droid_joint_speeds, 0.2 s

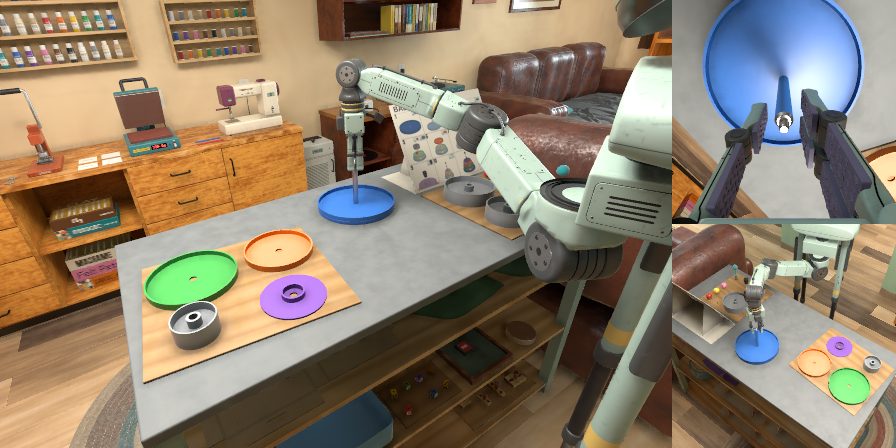R joints 49 109 -80 59 102 -108 -27, 812 -187 149, 0 0 -100, -64 77 0, 30. Torso joints 593. Base. Camera 203 660 521, 56 -68 -48, -79 -61 -6

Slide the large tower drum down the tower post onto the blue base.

[-0.14, 0.20, 0.04, -0.36, 0.02, -0.21, -0.23, 0.75, -0.002, 0.000, 0.000, 0.00]
